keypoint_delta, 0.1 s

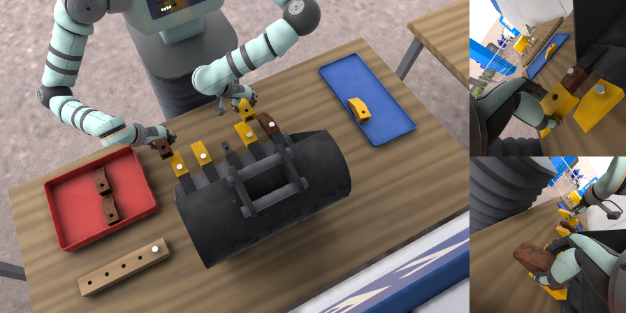R -264 938 509, 1 100 0, 89 -1 45, 33, tips 13 16 104, 20 61 105, 5 61 105. L -11 929 629, 1 100 0, -92 1 -39, 33, tips 13 -15 105, 17 -60 105, 3 -61 106. Base. Camera 1051, -4 90 44, 100 4 0

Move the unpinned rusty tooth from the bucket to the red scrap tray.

R459504453511500507485500494t502520495i499489498m500490497 L446503479512499503484500494t502478494i500514496m500508498 B500500500
